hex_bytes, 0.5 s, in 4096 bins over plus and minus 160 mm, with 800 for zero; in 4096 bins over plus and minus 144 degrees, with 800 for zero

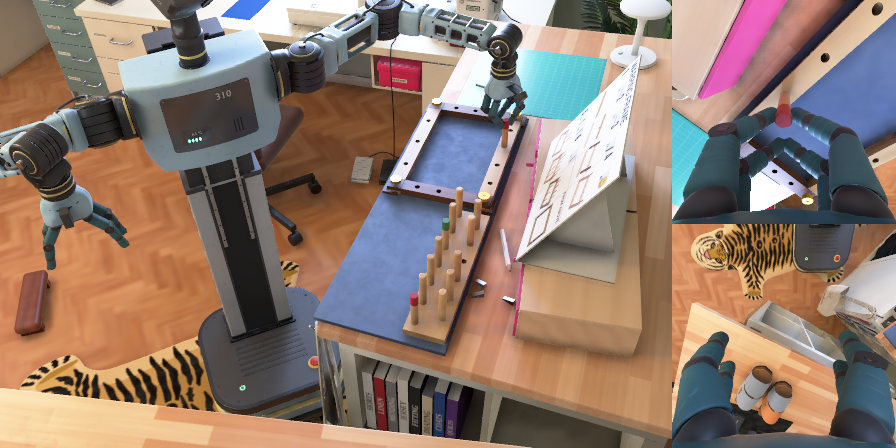R -534 832 866, 0 100 0, 94 0 34, 112, tips 19 -66 131, 19 66 131, -19 66 131, -19 -66 131. L 337 1018 1430, 5 100 2, -92 5 -38, 9, tips 19 12 130, 19 -13 130, -19 -5 128, -19 5 127. Base. Camera 2049, -6 69 73, 100 9 0

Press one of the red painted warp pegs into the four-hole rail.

8037FB8008008008000008008008008008008008008008008008008007FD800805800800800FFF8057B47BD80D83A7B980084D7A68007B17B2800800800
